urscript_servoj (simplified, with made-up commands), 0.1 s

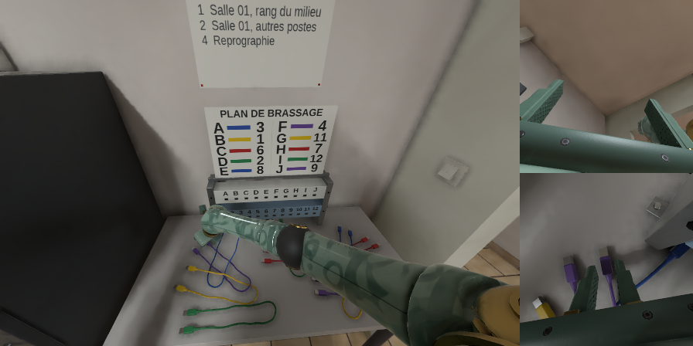R joints 60 0 -65 38 61 -60 28, 633 -37 851, 40 18 -90, 43 -90 0, 24. L joints -19 14 25 133 -143 -79 -82, 219 349 1301, 0 -14 99, -90 -44 -6, 110. Torso joints 407. Base. Head -25 32. Camera 125 -38 1466, 77 -36 -53, -42 -91 0
right: servoj([1.0456, -0.0001, -1.1352, 0.6614, 1.0610, -1.0446, 0.4901])
right: rq_move(200)
left: servoj([-0.3397, 0.2378, 0.4282, 2.3269, -2.4917, -1.3853, -1.4280])
left: rq_move(0)
set_torso([0.407])
set_base([0.000, 0.000, 0.0000])
set_head([-0.4367, 0.5576])

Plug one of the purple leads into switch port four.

right: servoj([1.0534, -0.0317, -1.1305, 0.5918, 1.0703, -1.0222, 0.4526])
set_base([0.000, 0.000, -0.0001])
